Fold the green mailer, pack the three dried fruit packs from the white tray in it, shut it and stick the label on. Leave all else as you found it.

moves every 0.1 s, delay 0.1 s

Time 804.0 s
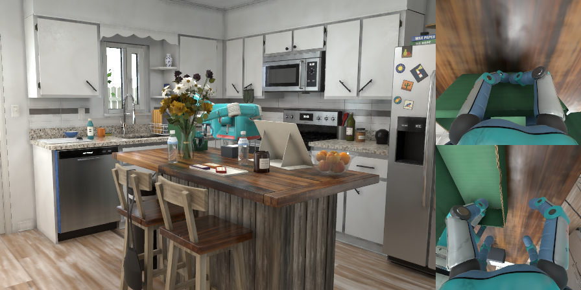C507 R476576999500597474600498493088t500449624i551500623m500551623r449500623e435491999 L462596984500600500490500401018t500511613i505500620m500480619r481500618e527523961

R500517487
R499509493
hold
hold
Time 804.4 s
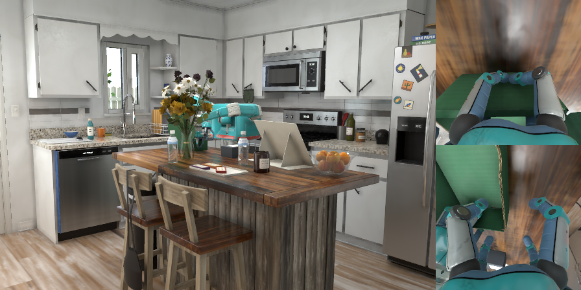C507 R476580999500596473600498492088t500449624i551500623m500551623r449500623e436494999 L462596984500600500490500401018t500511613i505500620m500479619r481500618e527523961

hold
hold
hold
hold
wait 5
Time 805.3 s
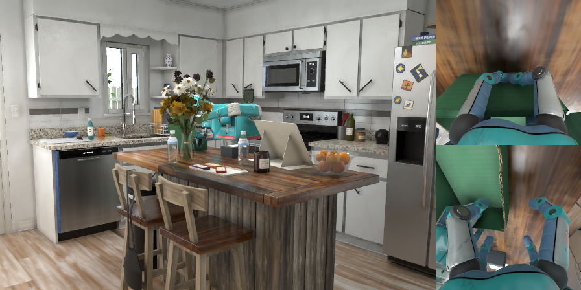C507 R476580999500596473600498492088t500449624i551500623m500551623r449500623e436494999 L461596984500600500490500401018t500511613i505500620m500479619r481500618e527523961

hold
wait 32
R499502502500498500500
R497506503500497500500
R497507503500498500500
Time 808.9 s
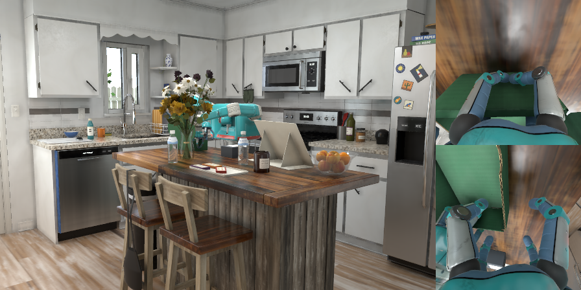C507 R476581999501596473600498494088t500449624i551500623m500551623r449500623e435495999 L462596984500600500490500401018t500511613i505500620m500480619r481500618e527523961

R499506501
R501506500
R501506501
hold
